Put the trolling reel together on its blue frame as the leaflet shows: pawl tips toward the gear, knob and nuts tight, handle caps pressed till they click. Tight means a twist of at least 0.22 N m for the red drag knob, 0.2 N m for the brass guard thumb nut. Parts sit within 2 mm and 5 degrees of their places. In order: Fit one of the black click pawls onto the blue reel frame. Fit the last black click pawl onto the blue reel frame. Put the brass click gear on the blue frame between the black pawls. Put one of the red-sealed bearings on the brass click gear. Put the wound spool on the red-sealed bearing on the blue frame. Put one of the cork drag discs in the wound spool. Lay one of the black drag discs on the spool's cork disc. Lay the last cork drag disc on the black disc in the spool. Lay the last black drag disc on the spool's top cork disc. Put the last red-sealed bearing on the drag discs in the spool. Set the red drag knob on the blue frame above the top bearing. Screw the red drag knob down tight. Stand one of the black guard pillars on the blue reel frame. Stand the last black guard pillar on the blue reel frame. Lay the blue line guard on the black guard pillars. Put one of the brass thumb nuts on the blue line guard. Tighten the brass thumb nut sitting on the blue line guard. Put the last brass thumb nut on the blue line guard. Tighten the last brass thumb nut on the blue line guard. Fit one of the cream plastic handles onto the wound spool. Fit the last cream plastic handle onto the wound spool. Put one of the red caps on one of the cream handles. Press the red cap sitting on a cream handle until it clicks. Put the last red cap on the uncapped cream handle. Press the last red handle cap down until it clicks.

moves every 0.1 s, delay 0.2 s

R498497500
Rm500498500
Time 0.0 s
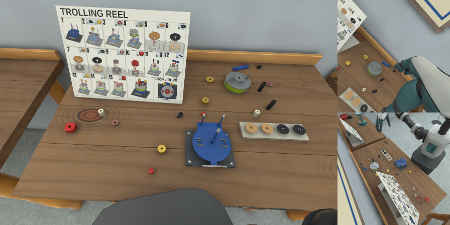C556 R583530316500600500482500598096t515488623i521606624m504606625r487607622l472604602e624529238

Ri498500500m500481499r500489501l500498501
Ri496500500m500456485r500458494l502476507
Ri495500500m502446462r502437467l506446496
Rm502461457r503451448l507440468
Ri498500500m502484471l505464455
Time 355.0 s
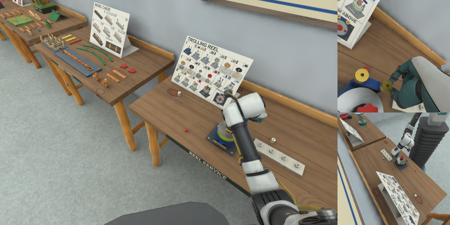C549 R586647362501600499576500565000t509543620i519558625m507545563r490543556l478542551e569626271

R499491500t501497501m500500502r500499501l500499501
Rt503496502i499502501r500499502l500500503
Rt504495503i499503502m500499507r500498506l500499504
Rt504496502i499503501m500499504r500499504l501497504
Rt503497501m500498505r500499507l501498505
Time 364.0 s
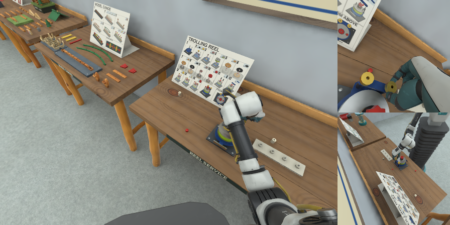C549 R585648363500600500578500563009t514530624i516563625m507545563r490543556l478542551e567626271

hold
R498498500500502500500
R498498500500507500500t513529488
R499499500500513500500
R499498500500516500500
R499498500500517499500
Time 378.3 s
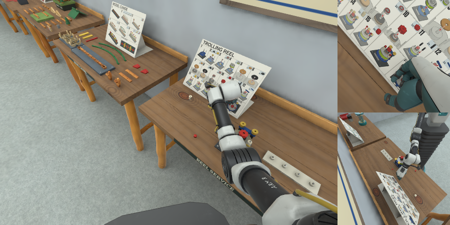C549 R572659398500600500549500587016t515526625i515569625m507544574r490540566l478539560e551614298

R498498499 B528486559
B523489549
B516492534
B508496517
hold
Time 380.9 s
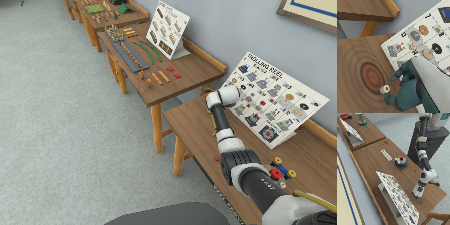C549 R572667397500600499549500587017t515525625i515569625m507544574r490540566l478539560e550615296

R499507499
R499504499
hold
hold
hold
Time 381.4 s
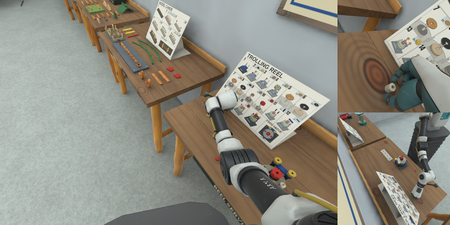C549 R572672397500600500549500587017t515525625i515569625m507544574r490540566l478539560e550615296

R500498498t500512500i501488500
hold
Rt500504499i500497499
Rt500507498i500494498m500500499r500500499l501500499
Rt501511496i501490496m500500497r500500497l501500497
hold
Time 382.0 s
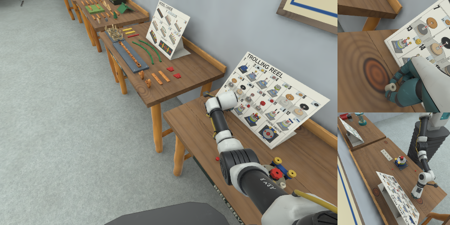C549 R572672397500600500549500587006t515532625i516562626m507544574r490540566l478539560e550615296

R499498499m500500497r500500497l501500497
Rm500500497r500500497
Rm500500497r500500497l500500498
Rm500500497r500500497l500500498
hold
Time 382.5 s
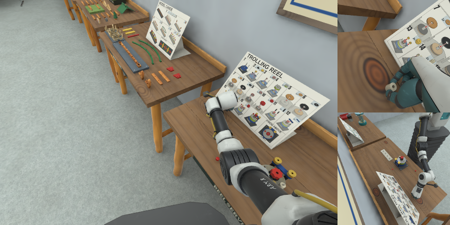C549 R572672397500600500549500587004t515534624i516561625m507544570r491540562l479539555e550615296

Rm500500497r500500497l500501498
R499496499
R499495499m500500497r499501498l500501498
R499492499
R500488497t500509497m500501498r500501499l500501499
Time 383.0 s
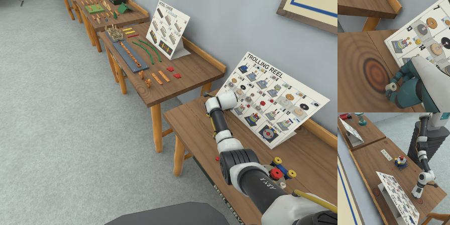C549 R572671397500600500549500587004t515534624i516561625m507544565r491540558l479540552e550615296

R502479493
R504472487r500502499
R506465479
R508461471
R510459467
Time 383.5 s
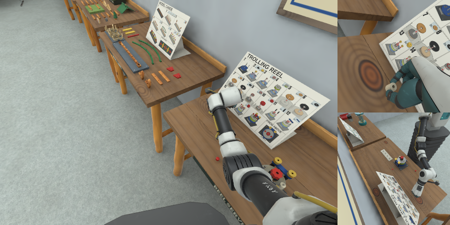C549 R573661392500600501549499587005t515534624i516561625m507545563r490542556l478541551e554619290

R511458466
R511460467
R509465470
R507477476
R505488483
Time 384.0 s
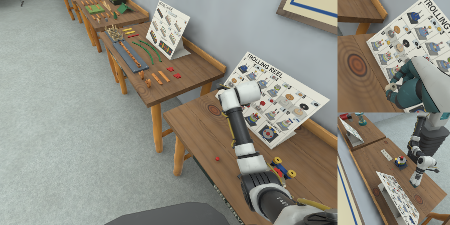C549 R579643378500600501549499587005t515534624i516561625m507545563r490543556l478541551e564622281

R502495491
hold
R499499499
hold
hold
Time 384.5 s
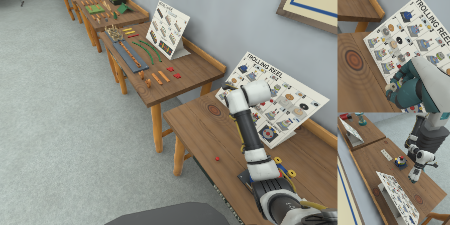C549 R580638372500600500549500587005t515534624i516561625m507545563r490543556l478541551e571622277

B497500500
B487501500
B474502500
Rt499508498i501492498 B460503501
Rt499504499i501495499 B450503501
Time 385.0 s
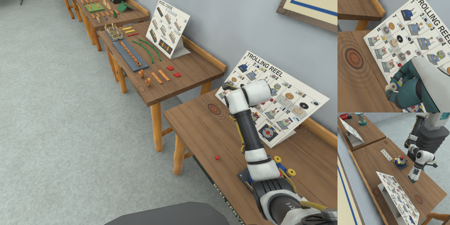C550 R581639371500600500549500587005t515534624i516561625m507545563r490543556l478541551e571622275

Ri501496499m499499502r500500502l500500501 B442504500
Rm499499503r500499503l500499502 B438504500
Rt500504499m500499503l501499503 B439504501
Rm500500502 B443504501
B451503500
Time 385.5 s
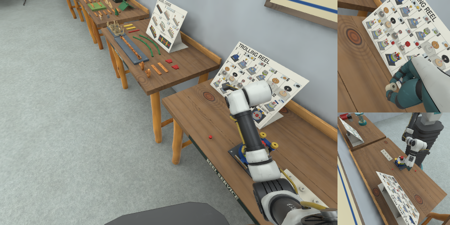C549 R580638372500600500549500587005t514533624i516562625m506544566r490542559l478540553e571622277

Ri500495499m500500501 B460503500
Rt500505499i500494499 B472502500
B486501500
Ri501494498
Rt501506499m500500499l500500499
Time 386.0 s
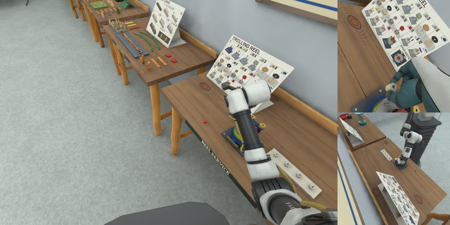C549 R580638373500600501549499587005t514533624i515562626m507544567r490542559l479540554e570622280

hold
hold
Rr500500499
Rt500507498i501494498
Rm500500499
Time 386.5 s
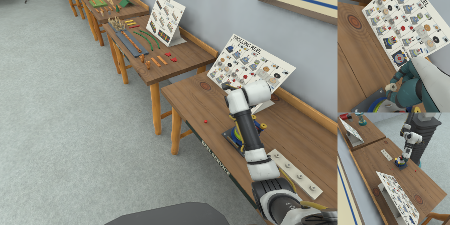C549 R580639372500600500549500587005t515533625i516561625m507544566r490542559l479540553e571622276

hold
hold
R502496492
R504493484
R506494479
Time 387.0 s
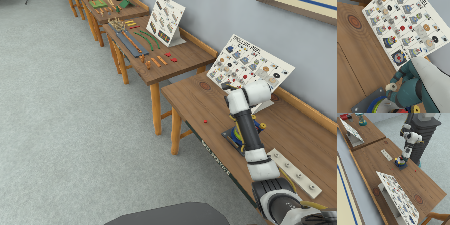C549 R581638371500600500549500587004t514533624i516561625m507544565r490542558l479540553e572622275

R506498480
R503506487
R500511495
R499508499
R499502500
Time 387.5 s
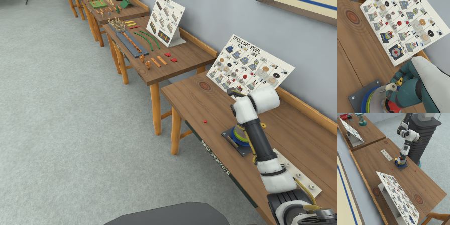C549 R583640364500600501549500587004t514533624i516562625m507544565r490542558l479540553e579622268

R499499500
hold
hold
R499499499
R498501499
R498503498
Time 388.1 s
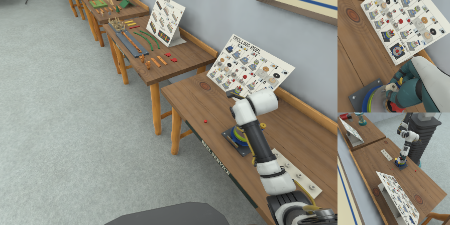C549 R583641364500600500549500587004t514533624i516562625m507544565r490542558l479540553e579622268

R498503499
R499501499t502506498
R499501500
R499501500
R499502499
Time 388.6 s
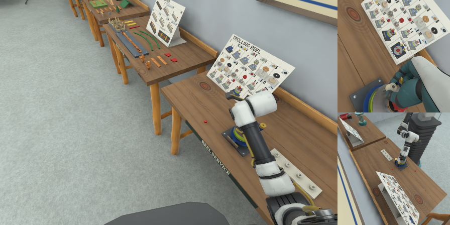C549 R583643364500600500549500587005t515533624i516561625m507544565r490542558l479540553e578623267

R499503499
R499505499
R498505500
R499505500
R499504499t499506499
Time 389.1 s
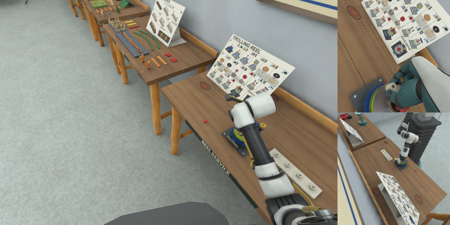C549 R583645364500600500549500587004t516533624i516562625m507544565r490542558l479540553e577624266

R499504499
R499505499
R499505499r500501499l500501499
R499505499t501507498
R499503500m500501499
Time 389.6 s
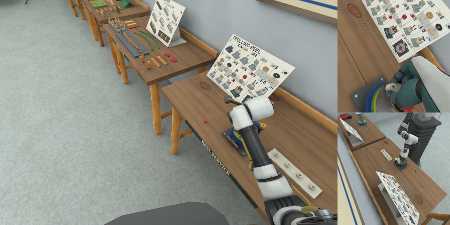C549 R583649364500600500549500587004t515533625i516562625m507544565r490542558l478541553e577624265

Ri501493498
hold
hold
R498497499t500503499i500496499
R499496499t499500500i499500500
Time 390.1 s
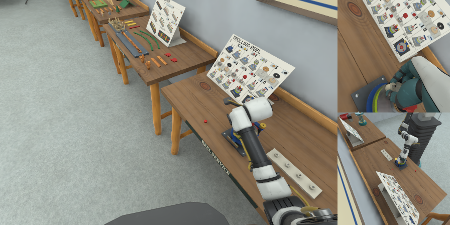C549 R583650364500600500549500587005t515534624i516562625m507545564r490542558l478541552e576625265

R499494499t500498500i500502500
R499490500t500496500i500504500
R499480500t500492500i500506500m500500502r500500502l500500502
R500470500t501494500i500504500m500499505r500500503l500500503
R505464501500497500500m500500504r499500504l501498505
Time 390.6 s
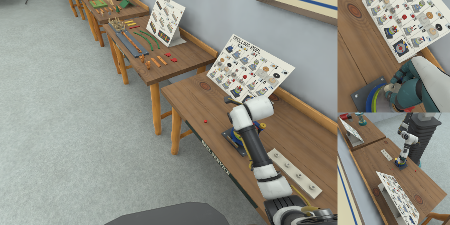C549 R583646364500600500549500587012t515529625i515566625m507545565r490542558l478541553e577624266

R512467503500493500500t500499500m500499506r500498505
R525475507500489500500m500499505l500500502
R535485510500486500500r500499503l500500502
R540499511500483500500m499500502
R540511511500481500500
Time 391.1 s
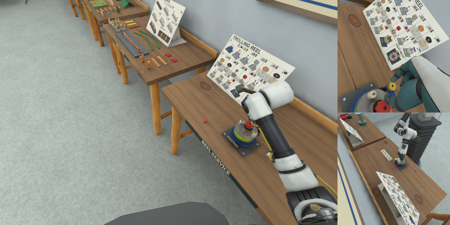C549 R593633367500600500537500593016t515525625i516568625m507543573r490540565l478540558e595611268

R536522510500481501500r500500501
R531529509500481500500
R527536508501481500500
R522542506501481500500
R515545504501483500500
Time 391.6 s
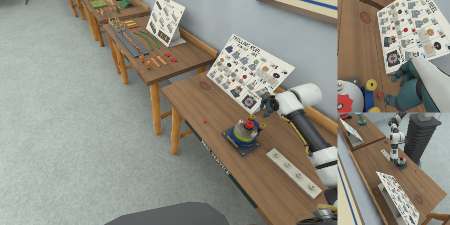C549 R610645372500600499503501600016t515525625i516568625m506543574r490540566l479540559e604602268

R509544502501486500500
R503536501501491500500
R500524500501496499500
R499511499
hold
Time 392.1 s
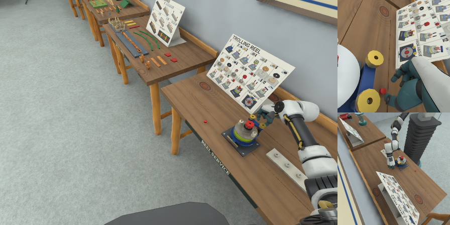C549 R615664373499600500483500598016t515525625i516568625m506543574r490540566l479540559e596606274

R499498499500500500500
hold
hold
R499507499
R500514499
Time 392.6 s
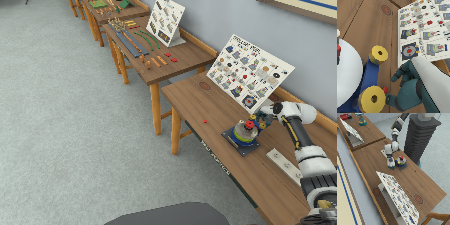C549 R615666373500600500482500598016t515525625i516568625m506543574r490540566l479540559e596607274

R499515499
R499511499
R499507499
R499504499
hold
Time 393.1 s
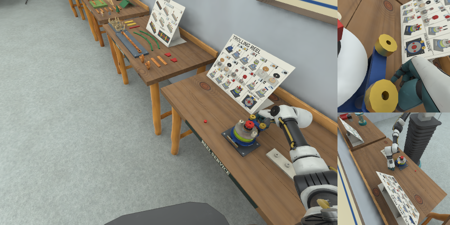C549 R616672373500600500482500598016t515525625i516568625m506543574r490540566l479540559e593608276

hold
Rt500506500i499496500
R499499499
Rt500506500i500496500
Rt500506499i500495500
Rt500506499
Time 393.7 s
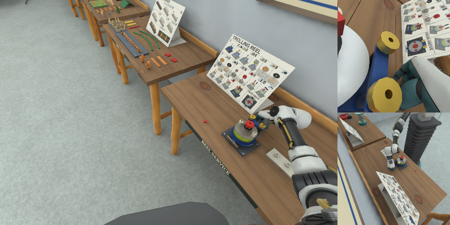C549 R616673373500600500482500598011t515528625i515565625m506543574r490540566l479540559e593608277

Rt500506500i500495500
Ri501495500
Rt500502499i500497499
Rt501506497i501493497m500500498r500500498l500500499
Rt501509496i501490496m501500497r500500497l501500497
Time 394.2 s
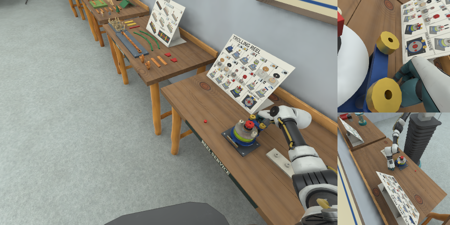C549 R616673374500600500482500598004t515533625i515561626m506543574r490540566l479540559e593608277

Rt501509497i501492497r500500497
Rt501510498i501492498m500500497r500500497l501501498
Rm500500497r500500497l500500498
Rm500500497r500500497l500500498
hold
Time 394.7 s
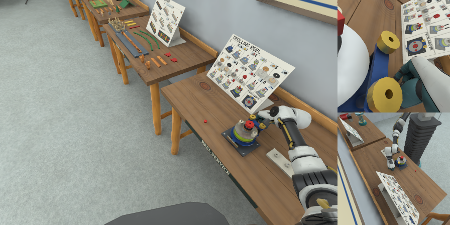C549 R616673373500600500482500598003t515534624i516560625m507544570r490540562l479540556e593608277

Rm500500497r500501497l500501498
hold
R499497499m500500497r500501497l500501498
R499494499
R499490500t501507498i501493498m500501498r499501498l500501498
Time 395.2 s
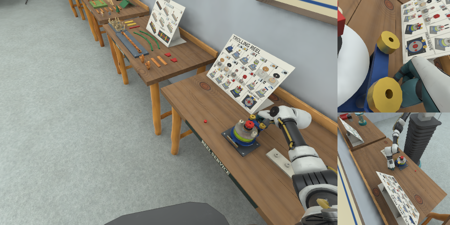C549 R616673373500600500482500598003t515534624i516560625m507544566r490541558l478541552e593608277

R499483499500501499500t501504499i501495499r499501500l500500499
R498474498500503500500t501503499i501496499m500500501r500501501l500500501
R497465496499507500500m500500502r500500503l501499502
R496456495500512500500t500504499m500500503l501499502
R492455491500516500500t500506498i500495498
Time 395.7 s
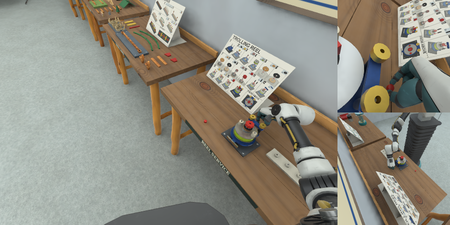C549 R615665373500600500485500599004t515533624i516561626m507544565r490542557l478541552e595607274

R489458488500517500500t501507498i501494498m499500500
R487463486500518500500t501508498i501493498m500500498r500500499l500501499
R486467485500519501500t501508498i501492498r500501498
R484471483500519501500t501509497i501491497m500500498l500501498
R482473481499519501500m500500498r500501498
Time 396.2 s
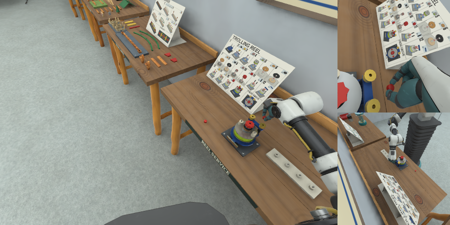C549 R610644367501600500517500598004t515534624i516560625m507544565r490542558l478541552e607600262

R480477479499518500500
R478480477499518500500
R476486474500518500500
R475494472500517501500
R477506475499514501500
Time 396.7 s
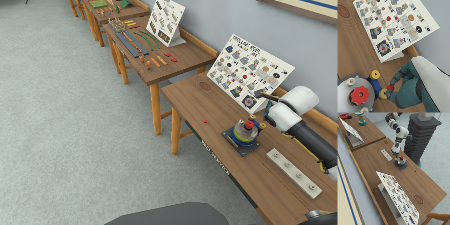C549 R600633356501600501548499588003t515534624i516560625m507544563r490543556l478542551e612594257

R482516481499512500500
R488521489499508500500
R494521495499505500500
R497516499t501508498i501493498m500501499
Rt501504499i501496499m500500501
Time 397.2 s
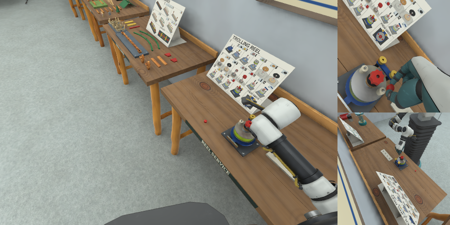C549 R593640347500600500564500577003t515534624i516560625m507544563r490543556l478542551e601610253

Ri500497499m500500502r500499501l501499502
Rm500499503r500499502
Rt500504499m500499503r500499503l500499502
Rl500500502
hold
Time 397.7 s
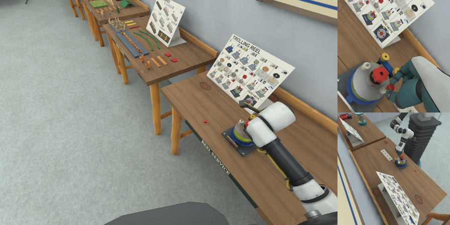C549 R593642347500600500564500577004t516534624i515561625m507544566r490542559l478540553e599613252

hold
R499499501
hold
hold
R498499500
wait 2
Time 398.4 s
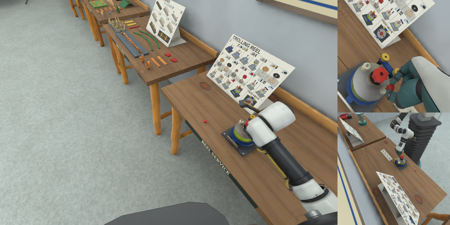C549 R593642348500600500564500577004t516534624i515561625m507544567r490542560l478541554e598613252

R498500500
R498502500501500499500
R499503500
R499503500
R499501500
